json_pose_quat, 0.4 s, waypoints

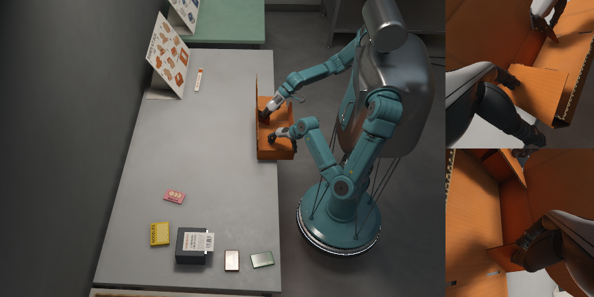R 469 -95 58, 41 -6 -91, 52 84 18, 0, tips 12 40 123, 22 50 126, 5 53 126. L 371 122 105, -5 -1 -100, -91 40 4, 96, tips 15 8 124, 21 -102 125, 5 -104 125. Base. Camera 422 1347 1485, 12 -64 -76, -99 -16 -2
{"right": {"position": [0.469, -0.095, 0.058], "rotation": [0.207, 0.285, 0.935, 0.033], "gripper": 0.000, "thumb": [0.012, 0.040, 0.123], "index": [0.022, 0.050, 0.126], "middle": [0.005, 0.053, 0.126]}, "left": {"position": [0.371, 0.122, 0.105], "rotation": [0.026, 0.547, -0.837, -0.010], "gripper": 0.096, "thumb": [0.015, 0.008, 0.124], "index": [0.021, -0.102, 0.125], "middle": [0.005, -0.104, 0.125]}, "base": [0.000, 0.000, 0.000]}

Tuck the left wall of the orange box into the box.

{"right": {"position": [0.469, -0.095, 0.055], "rotation": [0.206, 0.284, 0.936, 0.032], "thumb": [0.017, 0.065, 0.111], "index": [0.019, 0.029, 0.116], "middle": [0.005, 0.043, 0.120]}, "left": {"position": [0.385, 0.129, 0.103], "rotation": [0.017, 0.432, -0.901, -0.012], "gripper": 0.062, "thumb": [0.015, -0.009, 0.124], "index": [0.022, -0.085, 0.125], "middle": [0.004, -0.087, 0.125]}}
